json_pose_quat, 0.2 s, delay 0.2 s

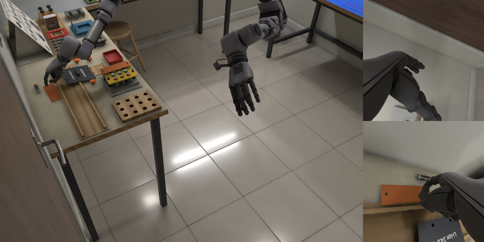R 298 -573 837, -1 4 -100, 23 -97 -4, 0, tips 33 78 95, 26 110 121, 5 40 64, -11 38 59, -27 36 54. L 480 332 1080, 34 53 -78, -92 2 -39, 96, tips 15 12 123, 26 -105 124, 5 -106 125, -16 -106 122, -40 -102 103. Base. Camera 1303 415 1778, -68 -25 -69, -33 94 -2
{"right": {"position": [0.298, -0.573, 0.837], "rotation": [0.020, -0.993, -0.118, 0.004], "gripper": 0.000, "thumb": [0.033, 0.078, 0.095], "index": [0.026, 0.110, 0.121], "middle": [0.005, 0.040, 0.064], "ring": [-0.011, 0.038, 0.059], "little": [-0.027, 0.036, 0.054]}, "left": {"position": [0.480, 0.332, 1.080], "rotation": [0.327, -0.697, 0.635, 0.056], "gripper": 0.096, "thumb": [0.015, 0.012, 0.123], "index": [0.026, -0.105, 0.124], "middle": [0.005, -0.106, 0.125], "ring": [-0.016, -0.106, 0.122], "little": [-0.040, -0.102, 0.103]}, "base": [0.000, 0.000, 0.000]}

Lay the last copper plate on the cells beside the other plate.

{"right": {"position": [0.250, -0.597, 0.826], "rotation": [0.025, -0.997, -0.076, 0.004]}, "left": {"rotation": [0.328, -0.697, 0.635, 0.056]}}
